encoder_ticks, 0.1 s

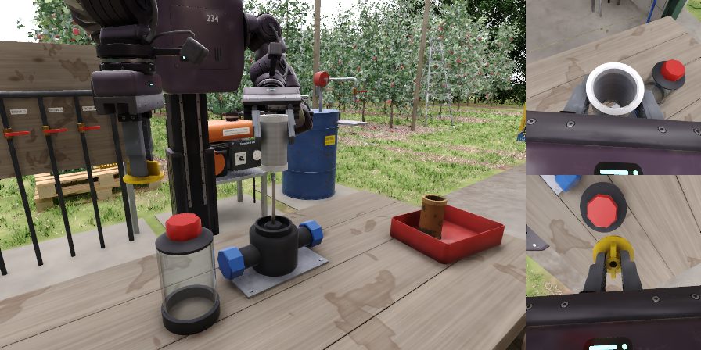R joints 111 28 -126 71 -71 26 -113, 597 -241 261, 0 0 -100, 90 -44 0, 17. L joints 16 16 -34 115 -17 -63 -143, 560 -10 275, 75 -35 -56, -42 -91 0, 49. Torso joints 806. Base. Camera 1039 -282 362, -85 44 -28, 46 89 -2
3310,2365,613,2854,1239,2341,765,17,2235,2232,1660,3357,1853,1333,420,49,806,0,0,2048

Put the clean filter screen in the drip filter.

3311,2365,613,2854,1239,2341,765,0,2236,2268,1614,3335,1908,1376,418,46,806,0,0,2048
